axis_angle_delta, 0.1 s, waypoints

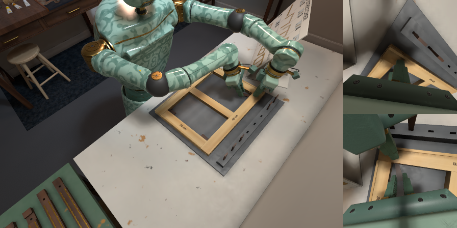R 628 134 29, 42 18 -89, 37 -93 -1, 17. L 685 159 40, -15 -17 -97, 44 -90 9, 0. Base. Camera 835 -448 688, -44 36 -82, 70 71 -7

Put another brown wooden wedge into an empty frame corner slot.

right position: 0.1 0.0 -0.1; rotation: 0.79 -0.08 0.61 0.4; gripper: 0.0
left position: 0.0 0.0 -0.3; rotation: -0.35 0.92 -0.17 0.1; gripper: 0.0
base: 0.0 0.0 0.0
